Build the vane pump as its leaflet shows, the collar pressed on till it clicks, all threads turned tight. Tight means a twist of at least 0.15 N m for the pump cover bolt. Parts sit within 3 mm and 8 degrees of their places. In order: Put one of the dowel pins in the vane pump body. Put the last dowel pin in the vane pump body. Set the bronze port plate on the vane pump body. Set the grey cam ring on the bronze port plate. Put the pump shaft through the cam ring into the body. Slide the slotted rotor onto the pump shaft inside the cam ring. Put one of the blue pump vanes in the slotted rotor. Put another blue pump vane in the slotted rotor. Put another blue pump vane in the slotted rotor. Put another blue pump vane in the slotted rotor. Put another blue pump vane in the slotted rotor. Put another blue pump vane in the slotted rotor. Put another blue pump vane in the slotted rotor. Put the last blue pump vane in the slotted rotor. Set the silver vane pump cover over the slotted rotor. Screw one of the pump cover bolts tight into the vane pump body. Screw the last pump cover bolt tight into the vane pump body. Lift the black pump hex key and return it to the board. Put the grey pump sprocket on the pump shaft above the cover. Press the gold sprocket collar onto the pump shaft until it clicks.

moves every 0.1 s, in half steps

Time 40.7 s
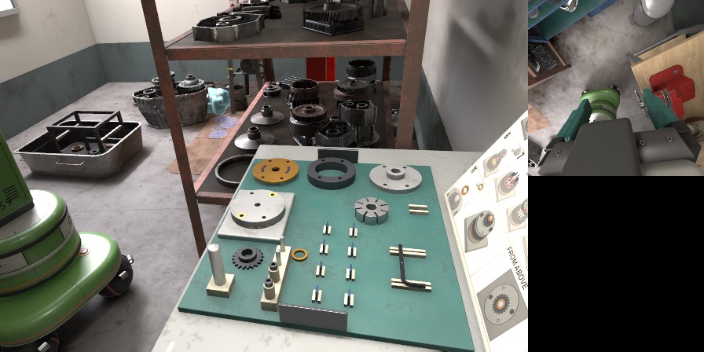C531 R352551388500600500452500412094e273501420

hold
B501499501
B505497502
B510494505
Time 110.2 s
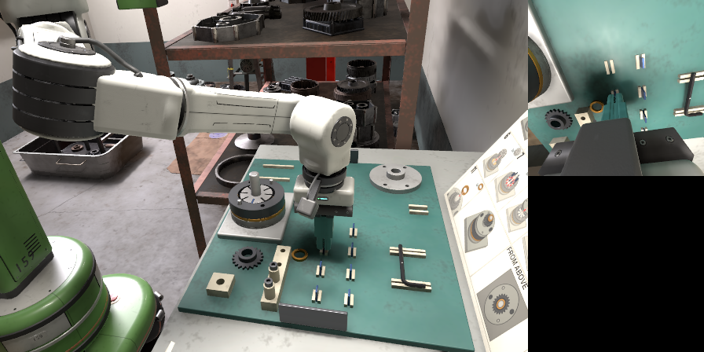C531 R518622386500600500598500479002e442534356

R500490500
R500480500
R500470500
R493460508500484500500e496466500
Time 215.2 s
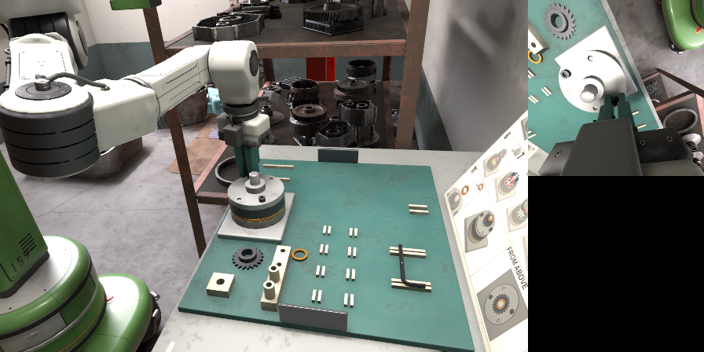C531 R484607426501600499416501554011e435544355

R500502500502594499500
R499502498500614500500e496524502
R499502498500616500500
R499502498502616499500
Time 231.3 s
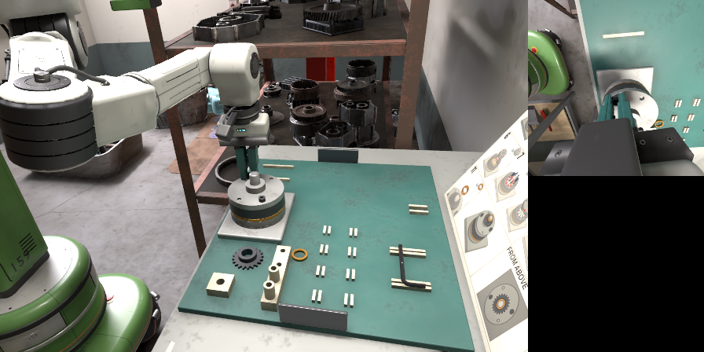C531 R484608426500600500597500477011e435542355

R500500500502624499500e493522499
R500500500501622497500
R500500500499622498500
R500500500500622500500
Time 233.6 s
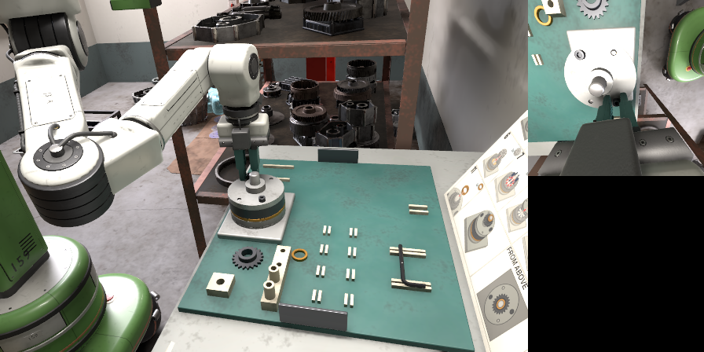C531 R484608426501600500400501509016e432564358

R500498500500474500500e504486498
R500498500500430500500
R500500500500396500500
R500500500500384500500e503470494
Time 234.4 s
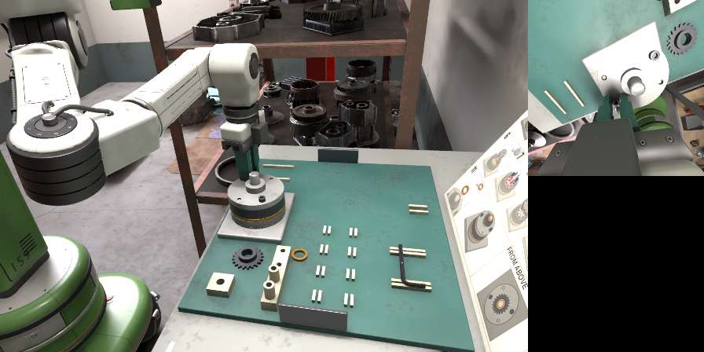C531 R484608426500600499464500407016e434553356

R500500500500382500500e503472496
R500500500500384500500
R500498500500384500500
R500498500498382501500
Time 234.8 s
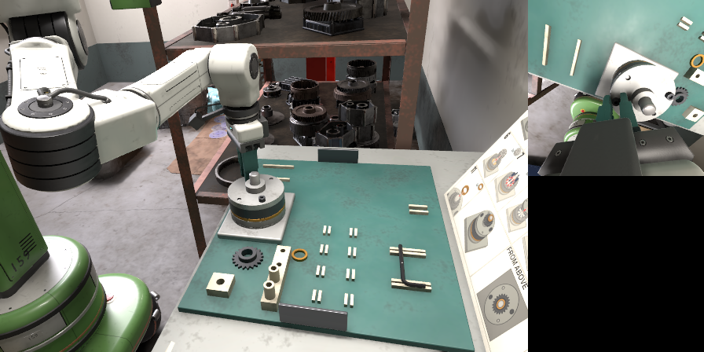C531 R484608426501600500546500411016e434548355

R500500500498382501500e505472497
R500500500500382500500
R500498500500382500500
R500498500500382500500e504470500
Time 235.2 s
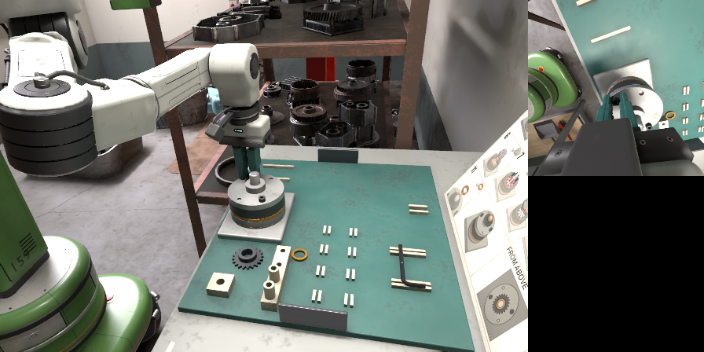C531 R484608426501600500597499476016e435543355

R499500503500384500500
R500500500498384501500
R500500500498382501500
R499498498500382500500e502472499
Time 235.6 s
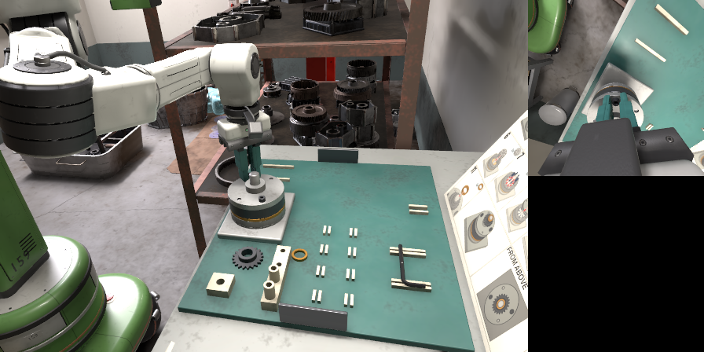C531 R484608426500600499582500557016e436538355

R500498500500382500500
R500500500500382500500
R500500500500384500500
R500500500500384500500e504476503
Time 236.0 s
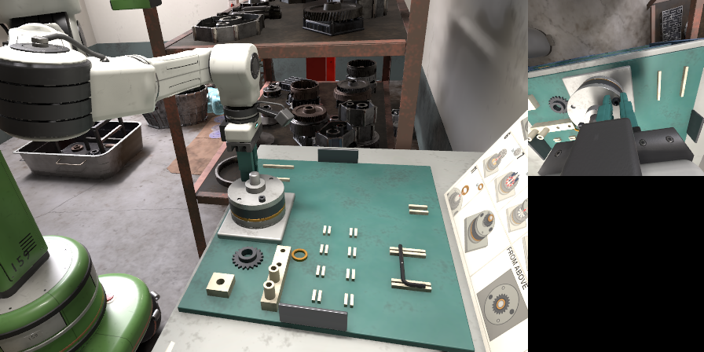C531 R484608426500600500511500599016e437533356

R500498500500408500500
R500498500500452500500
hold
hold
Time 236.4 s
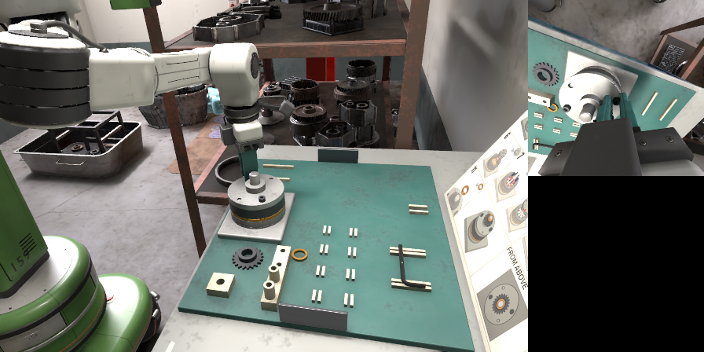C531 R484608426500600500469500595016e437530356

hold
R498500501500500500483
hold
R500500500
hold
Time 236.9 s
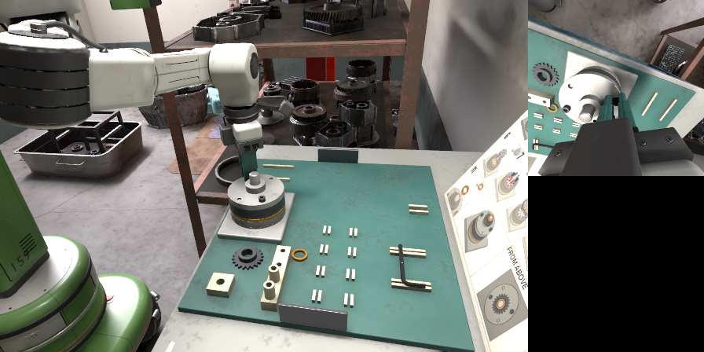C531 R484608426500600500469500595012e437530356

hold
hold
R500500500500526500500
R500500500500572500500
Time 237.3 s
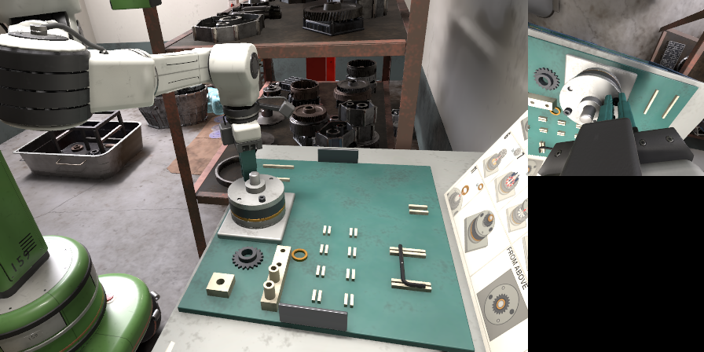C531 R484608426500600500482500598012e437530356

R500500500500604500500
R500500500500616500500e495522496
R500500500500618500500
R500500500502618499500
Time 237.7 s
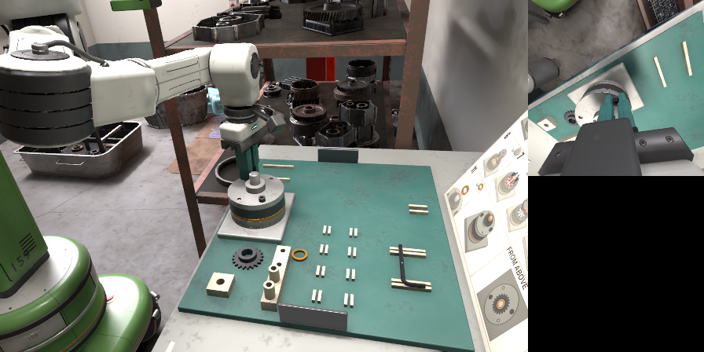C531 R484608426500600500561500579012e436535355

R500500500501618497500e495522498
R500500500499616498500
R500500500500616500500
R500500500502618499500
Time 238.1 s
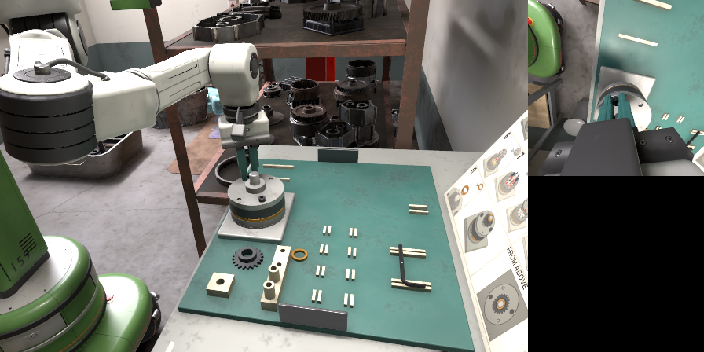C531 R484608426501600499600500507012e436540355

R500500500502618499500e496522500
R500500500502618499500
R500500500500618500500
R500500500500618500500
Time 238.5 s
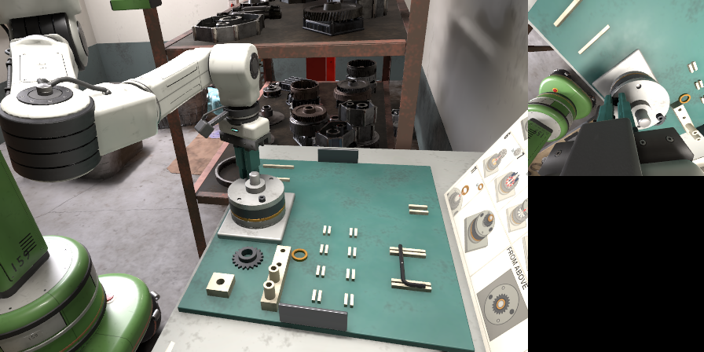C531 R484608426500600499571499429012e435545355

R500500500502618499500e494524501
R500500500502618499500
R500500500500618500500
R500500500500618500500
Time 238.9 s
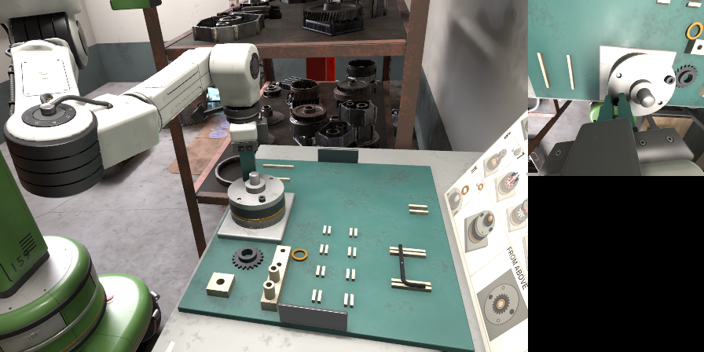C531 R484608426500600500493500400012e434551356

R500500500501618497500e496526505
R500500500501616497500
R500500500500616500500
R500500500502618499500e494530505
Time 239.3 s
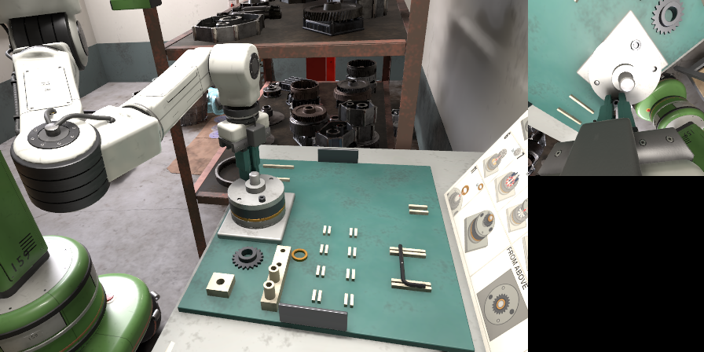C531 R484608426500600499421500439012e433557357

R500500500502618499500
R500500500502618499500
R500500500500594500500
R500500500500550500500
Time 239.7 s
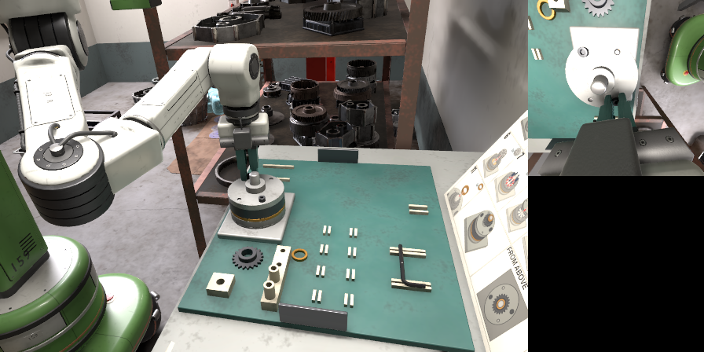C531 R484608426500600500400500506012e432564358

hold
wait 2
R500500500500500500510
R500502500500500500505
Re501492497
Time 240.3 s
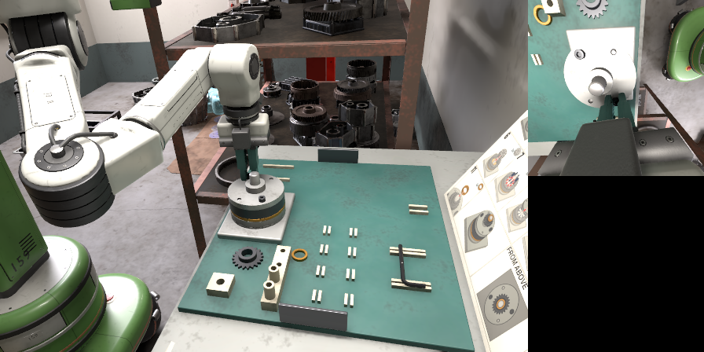C531 R484608426500600500400500509012e432564358

hold
hold
hold
R500496500
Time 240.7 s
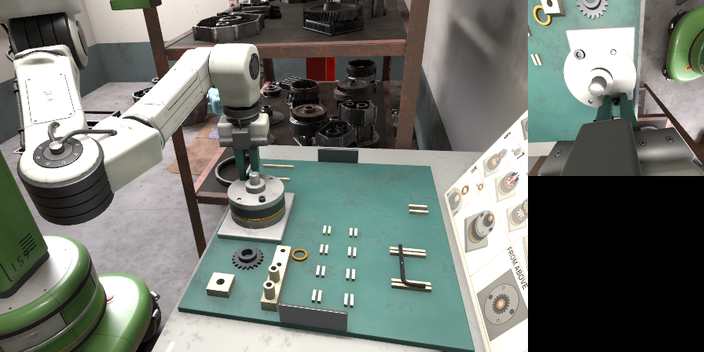C531 R484608426500600500400500509017e432563358

R500488500e504478495
R500484500e506472495
hold
hold
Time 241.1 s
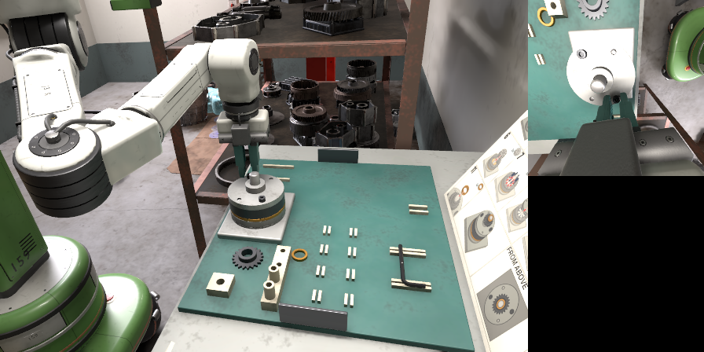C531 R484606426500600500400500509017e433559357

hold
R501484502500500500494
R502470499500496500500e507472496
R511456490499476503500e512428489
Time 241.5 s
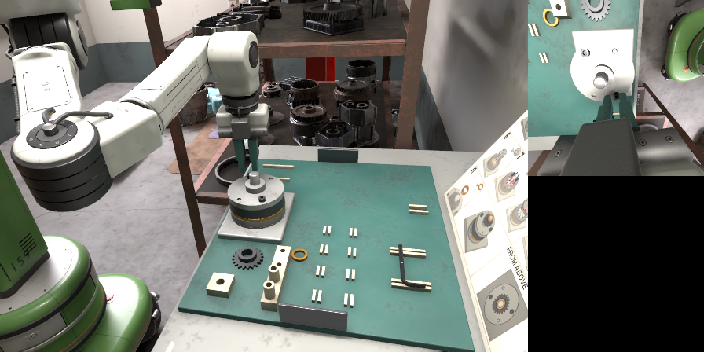C531 R484602426500600500400500506011e434557357

R522450477499452507500e515416490
R540458459497426513500e522424500
R553472446496410518500e527418504
R563482436493402517500e533430512
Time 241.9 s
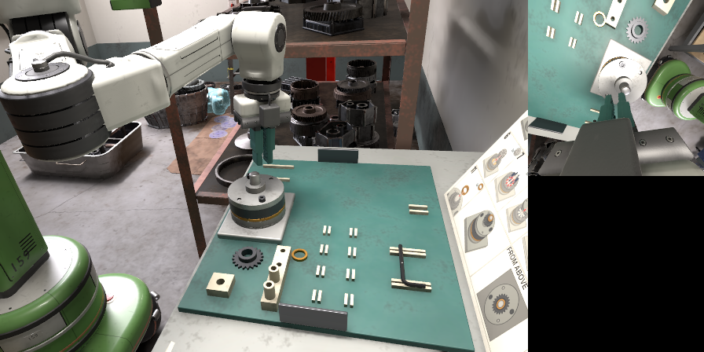C531 R493595416491599495412490453011e438540356

R568488431489398514500
R573494428488398511500e532456519
R577498426485398510500e531448520
R578498424483398507500e522462516
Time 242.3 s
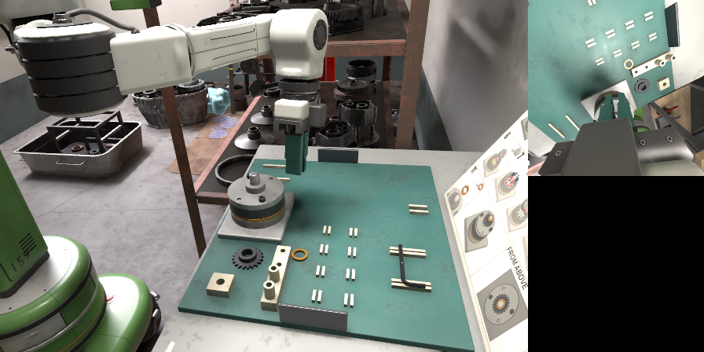C531 R509593402492598479467478408011e445529360

R580502425481398503500e514482511
R583506425481398498500e504496503
R584510427482398496500e489514492
R583516430483398493500
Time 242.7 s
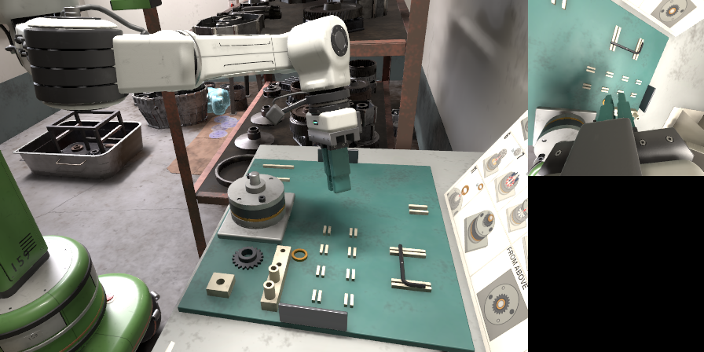C531 R527595386513594469536466413011e446528361

R583524434484398490500
R580536441484398486500e467530479
R573552449487402484500e466538477
R557576462493416486500e472550485
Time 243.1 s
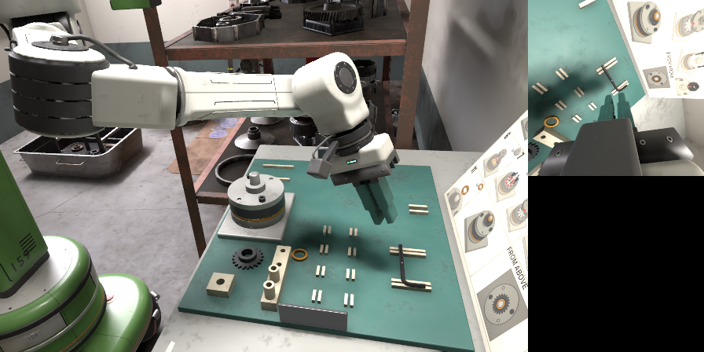C531 R543603375540589479579455459011e441534358

R541592474495434487500
R521588489497460490500
R506568499500482496500
R499542503
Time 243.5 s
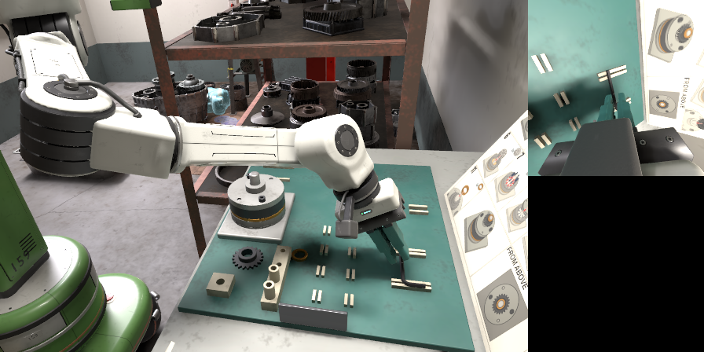C531 R547620372548587489585451481011e439545357

R498520501
R501506502499500498500
hold
hold
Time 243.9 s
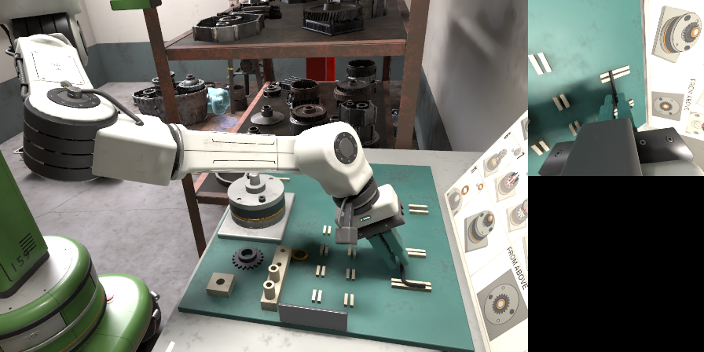C531 R547621372549586489584450481011e439547357

R498500501
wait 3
R502506499
R506512499
R508514498
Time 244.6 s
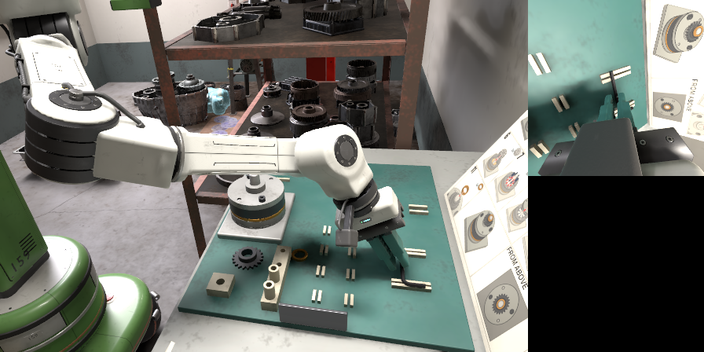C531 R548623372549587489584450481011e439548358

R508512498
R504508498
hold
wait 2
R499500498500500500489
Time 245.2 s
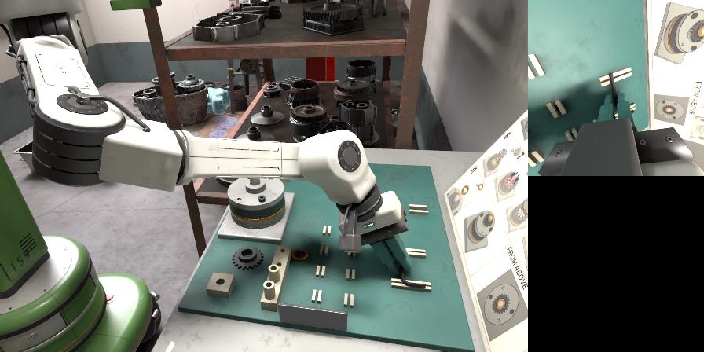C531 R549624372549586489584450481010e440550358

hold
hold
hold
hold
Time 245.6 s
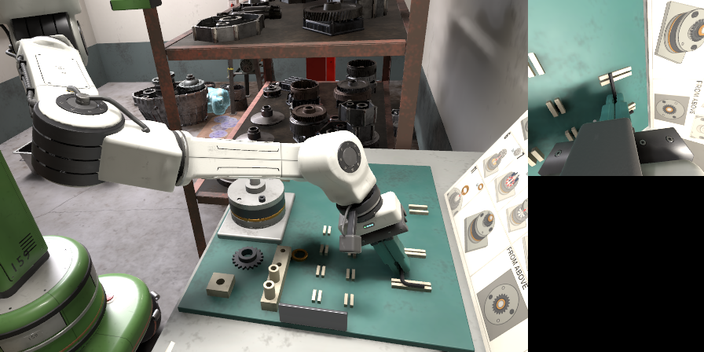C531 R548624372549586489584450481005e440550358

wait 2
R501490502
R501476502
R499448503502500504500e500458496
R492424506502500508500e502432495
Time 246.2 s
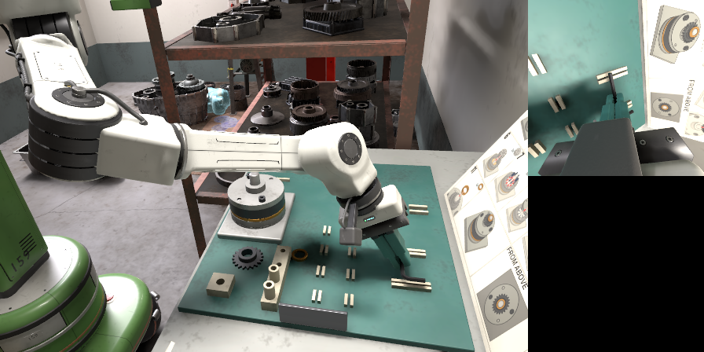C531 R548619372548587489585451480005e440546358

R474406527505500522500e512406501
R452406550510502540500
R429420575514502553500
R411446593517502563500
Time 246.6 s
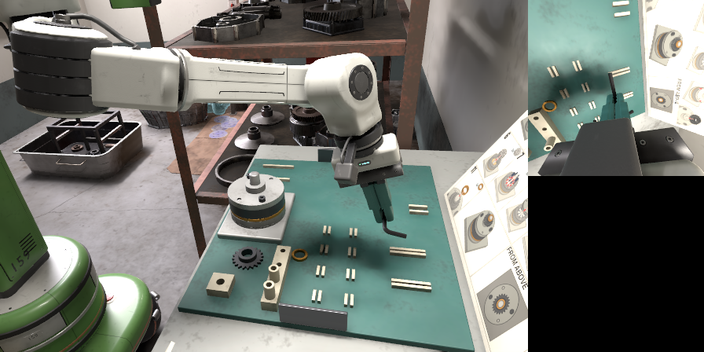C531 R539601381526596494594474477005e443527360

R402466602517502568500e549454538
R399476609517502568500e550470540
R399482609519502567500e550486540
R398486607519504567500e549500538
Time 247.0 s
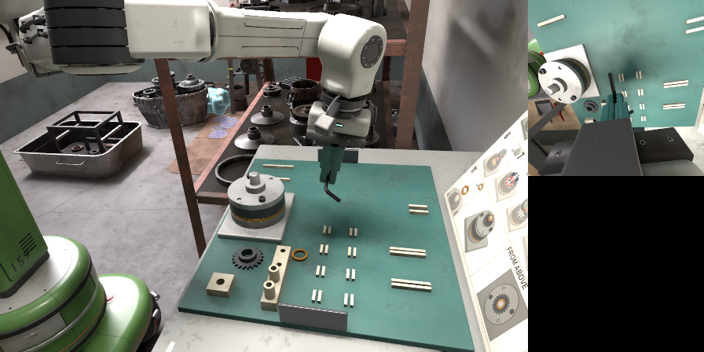C531 R518596402479598505595521475005e453520367

R399488609519504567500e545514535
R399492609519502567500e548530536
R401494605522502568500e544544533
R409498599522504568500e545556535
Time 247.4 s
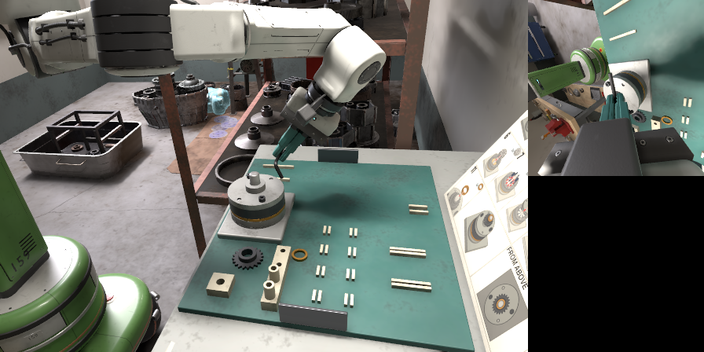C531 R497594424437576517573565479005e462525374

R430508577519504558500e535562529
R452518554513502543500e528556524
R474520529507502523500
R490518512503500510500
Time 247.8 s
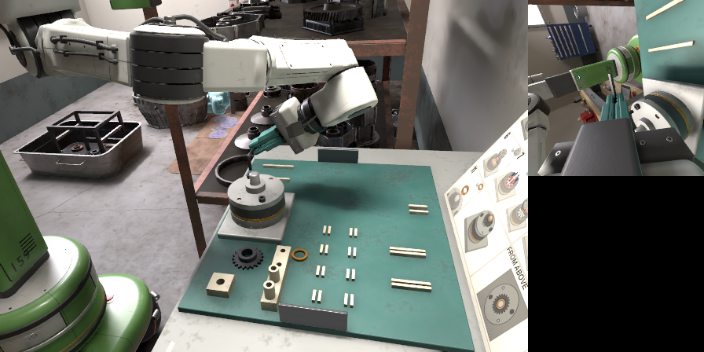C531 R486596436418551525549586486005e467535379

hold
hold
hold
hold
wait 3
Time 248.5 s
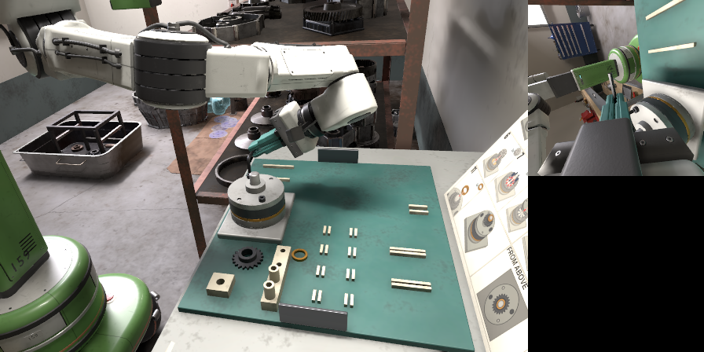C531 R486598436417550525548587486005e467536380

R499504498500498500500
R496506497500496500500
R497506499
R500504500
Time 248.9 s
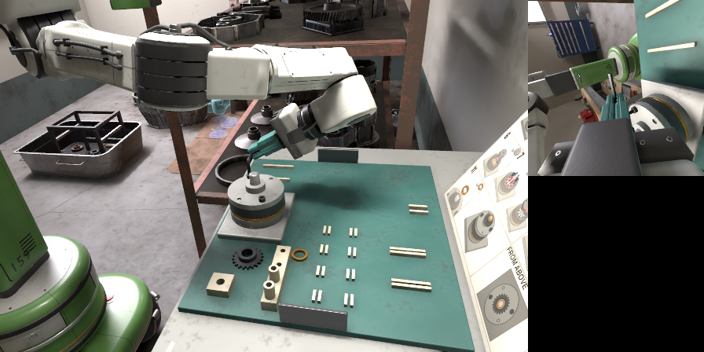C531 R486599436417550523548587487005e468537380

R500504500500502500500
R500502500500506500500
R502502499502510499500
R504500498502510499500
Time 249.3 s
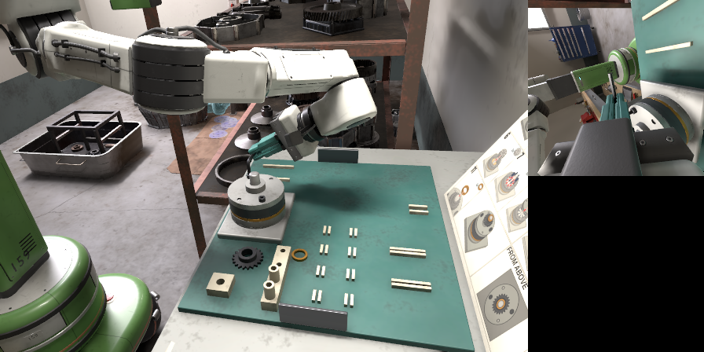C531 R486599436418550528548587485005e467538379

R502500499500502500500
R498502501498494501500
hold
hold
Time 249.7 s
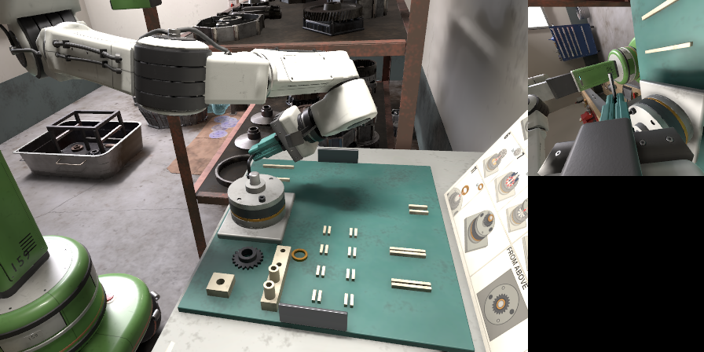C531 R486600436417550526547587485005e467538379

hold
R502500499502506499500
R504500498500512500500
R507500496500520500500
